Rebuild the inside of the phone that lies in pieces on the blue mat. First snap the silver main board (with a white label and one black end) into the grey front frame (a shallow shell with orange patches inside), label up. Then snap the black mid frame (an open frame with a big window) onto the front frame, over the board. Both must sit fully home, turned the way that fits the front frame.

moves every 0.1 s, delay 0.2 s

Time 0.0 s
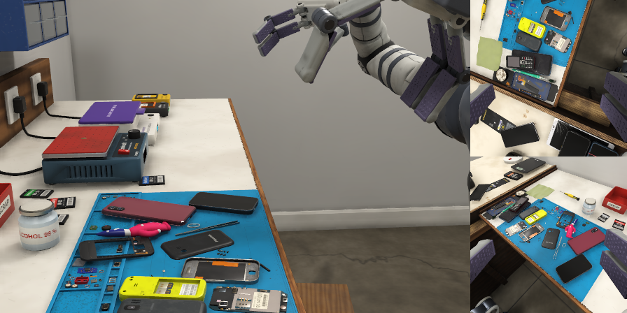C518 R522524468441550436428505570120e581538550 L528524369461590519588530536120e575512309

hold
L499501500500499500500
L494505501501495500500
L485513502502489500500
L476523504504481500500e488505503
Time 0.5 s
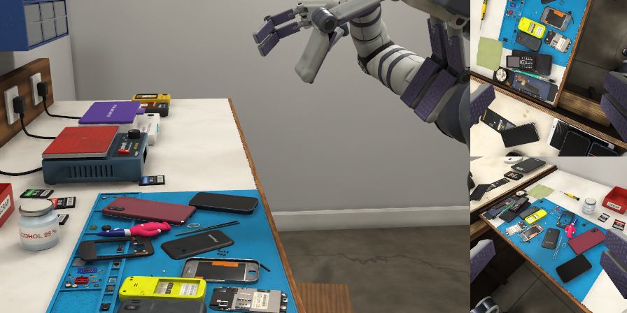C518 R522524468441550436428505570120e581538550 L528524369461590519588530536120e575512309

L469532506506475501500e484509503
L464541509508470502500e481511504
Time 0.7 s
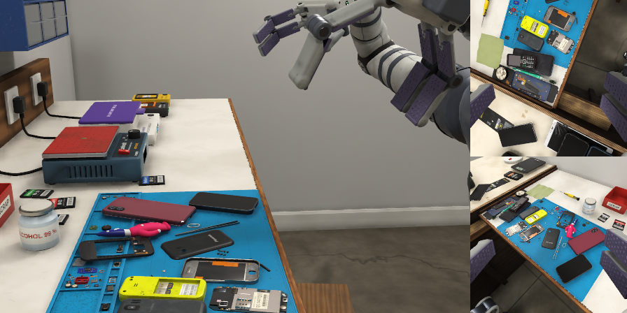C518 R522524468441550436428505570120e581538550 L526526369460590518585530543120e574512309

L464547511510469503500e480513504
L466552515512469505500e478517504
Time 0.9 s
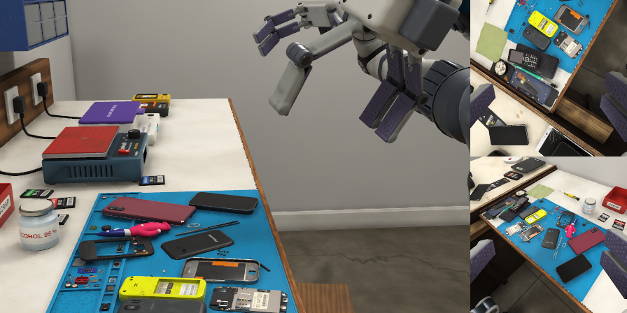C518 R522524468441550436428505570120e581538550 L520532370457589514577528557120e571514310

L472553519515471506500
L479554524517474505500
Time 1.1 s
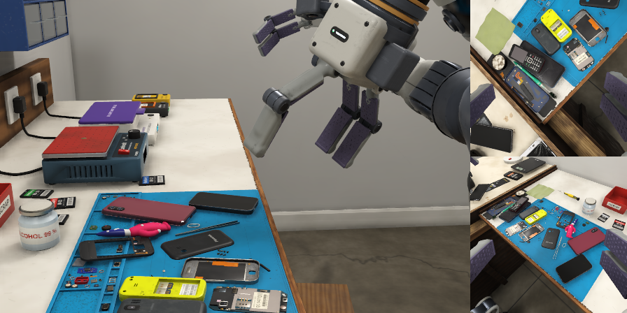C518 R522524468441550436428505570120e581538550 L512542373454588509562525574120e567516311

L487550527519479505500
L495545528519484504500
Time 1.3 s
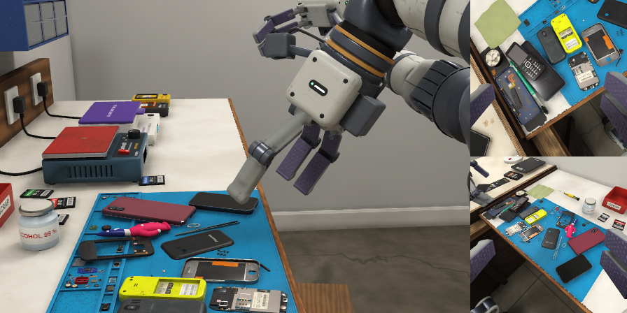C518 R522524468441550436429505570120e581538550 L506552376449586507544519588120e562519312

L501538526518488502500
L504529523516491500500
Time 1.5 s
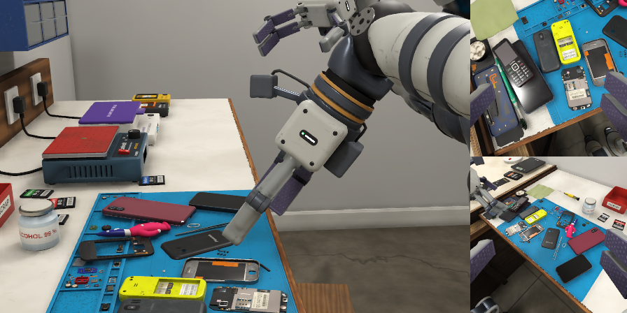C518 R522524468441550436429505570120e581538550 L503562381445583509529509595120e558522314

L504521517512494500500
L503512510507497500500
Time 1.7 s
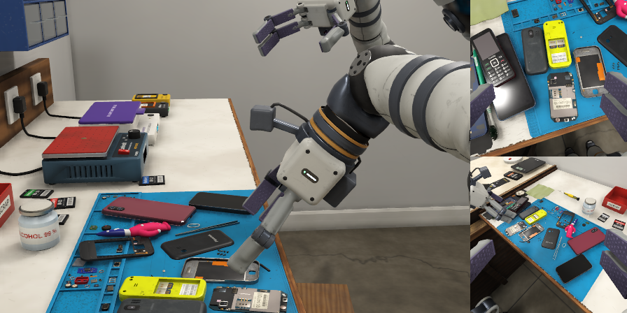C518 R522524468441550436428505570120e581538550 L503570387442581513520498598120e555526314

L502504504
hold
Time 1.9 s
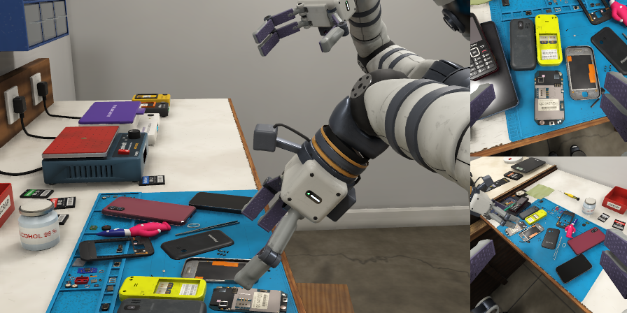C518 R522524468441550436428505570120e581538550 L504574390442580517515490598120e554529315

hold
hold
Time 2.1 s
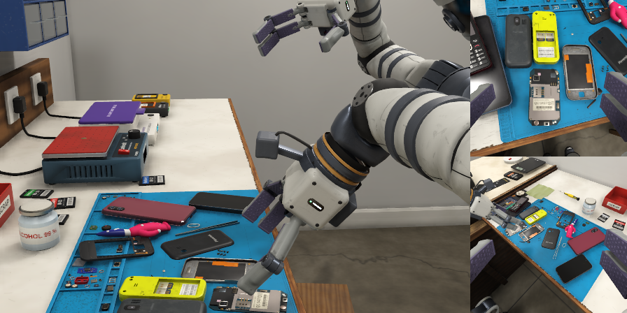C518 R522524468441550436428505570120e581538550 L504576391442579519514487598120e553529315

L500503500500501500460
L501507500500500500460
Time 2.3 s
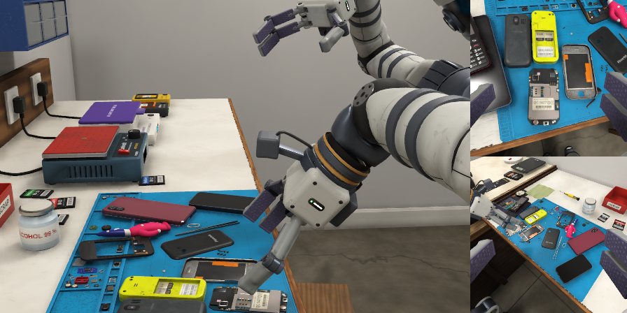C518 R522524468441550436428505570120e581538550 L504576392442579519514487598120e554529315

L501512499500500500460
L502516498
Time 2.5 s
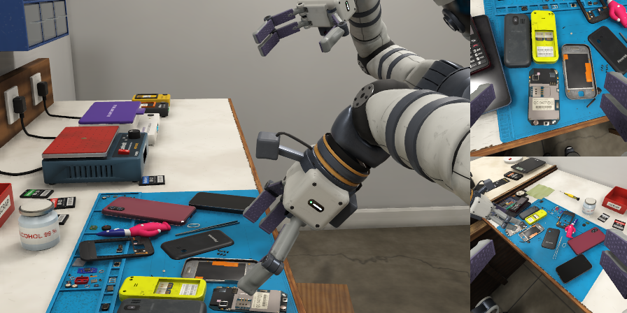C518 R522524468441550436428505570120e581538550 L504577392442579519515487598120e554530315

L502518498501500499460
L502516499501500500471
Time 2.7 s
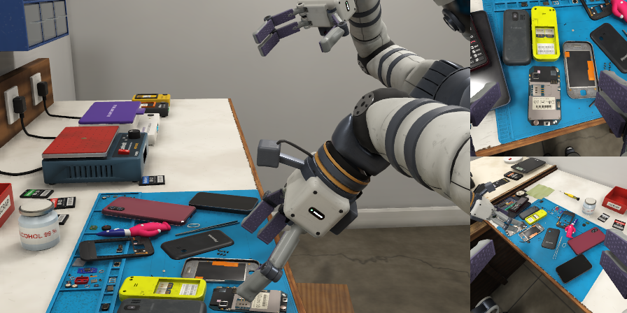C518 R522524468441550436428505570120e581538550 L504579391442579519514487598100e553531315

L501514500
L501511500
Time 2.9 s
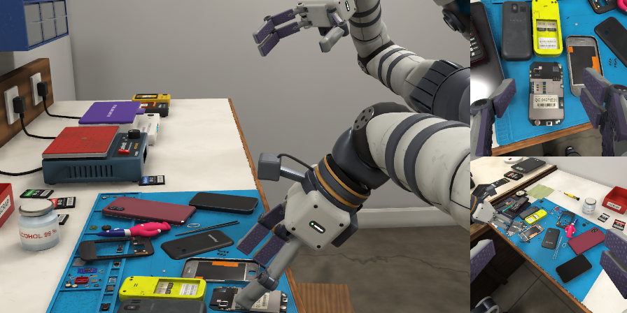C518 R522524468441550436428505570120e581538550 L505583391442579520514486598080e553533314

L500508500
L500504499
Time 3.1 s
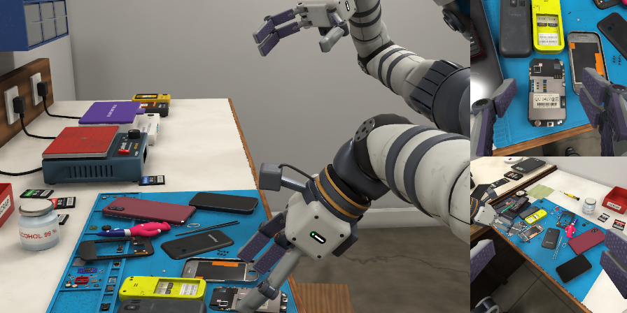C518 R522524468441550436428505570120e581538550 L505586391442579520514486598071e553534314

L500502500
hold
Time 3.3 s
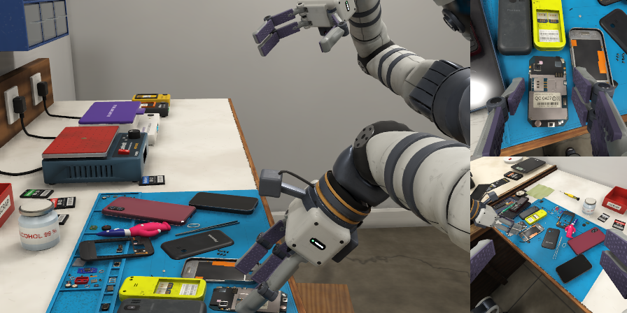C518 R522524468441550436428505570120e581538550 L505587391442579520514486598059e553535314

L500501500
L500501500500500499478
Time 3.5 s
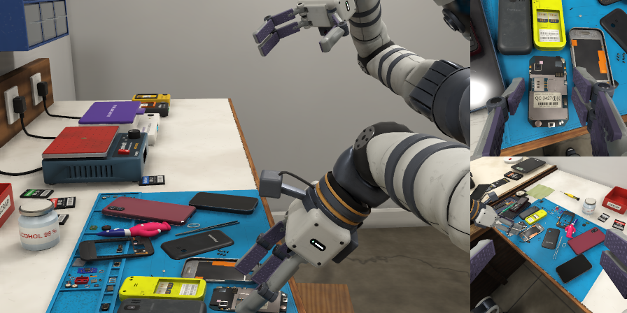C518 R522524468441550436428505570120e581538550 L505587391442579520514486598059e553535314

hold
hold
hold
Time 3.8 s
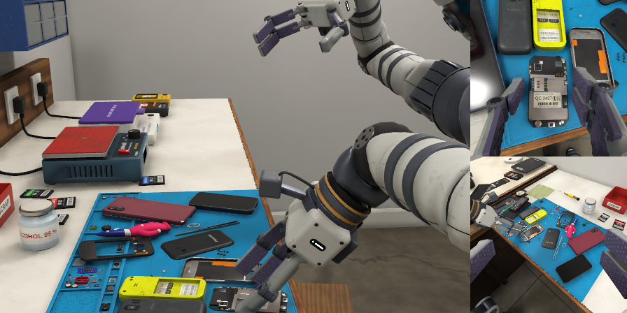C518 R522524468441550436428505570120e581538550 L505587391442579520514486598059e553535314

hold
hold
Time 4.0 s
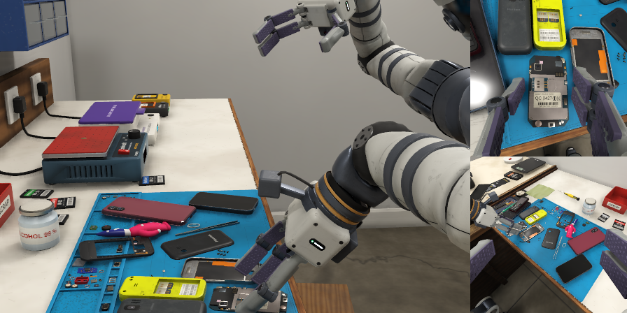C518 R522524468441550436428505570120e581538550 L505587391442579519514487598055e553535314

hold
hold
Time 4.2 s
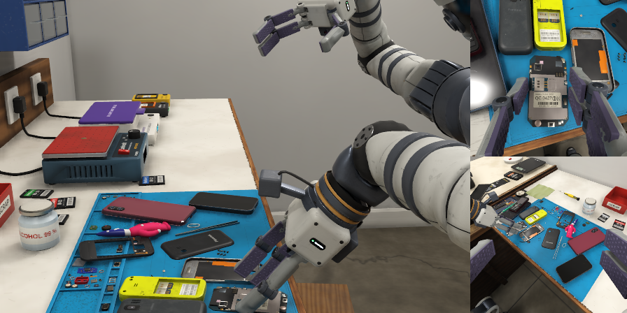C518 R522524468441550436428505570120e581538550 L505587391442579519514486598050e553535314

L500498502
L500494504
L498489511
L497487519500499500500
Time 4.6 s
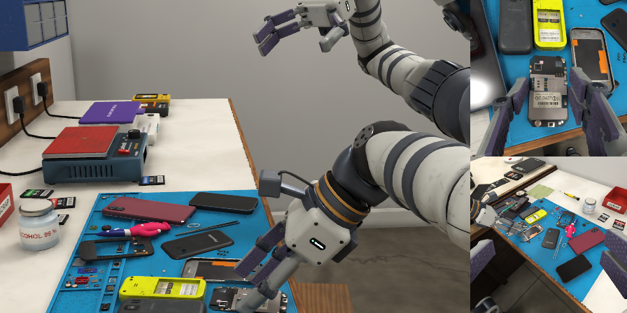C518 R522524468441550436428505570120e581538550 L505587391442579520514486598050e553535314

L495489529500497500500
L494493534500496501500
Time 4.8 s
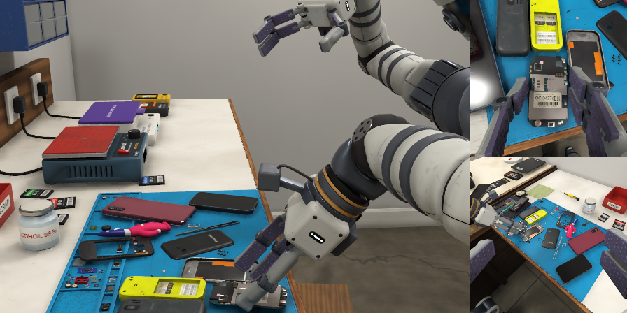C518 R522524468441550436428505570120e581538550 L505585393442579520514486598050e552534315

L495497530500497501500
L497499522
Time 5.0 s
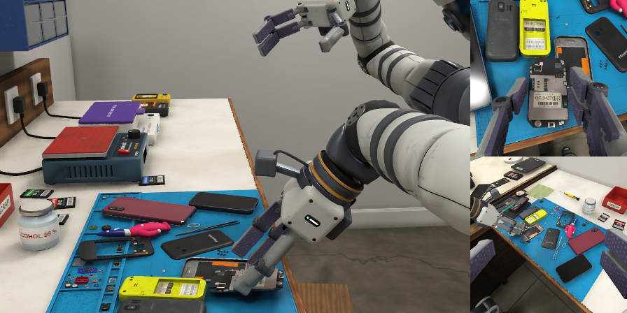C518 R522524468441550436428505570120e581538550 L504582398442580518512486598051e547531321

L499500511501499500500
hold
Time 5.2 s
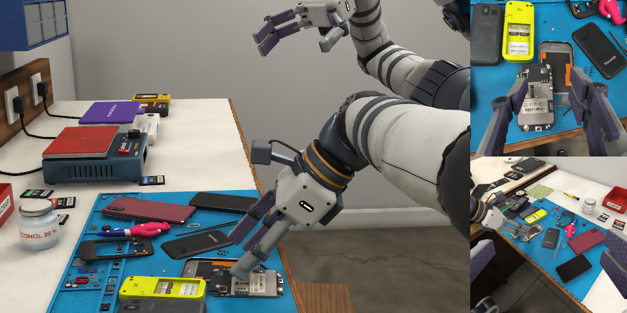C518 R522524468441550436429505570120e581538550 L503582405441579517510487599051e542529328

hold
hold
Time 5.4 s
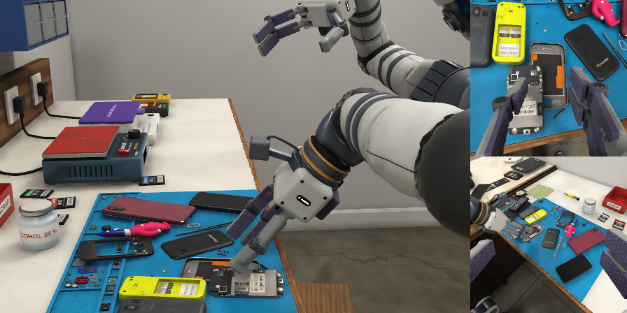C518 R522524468441550436428505570120e581538550 L503582407441579516509487599051e540529331

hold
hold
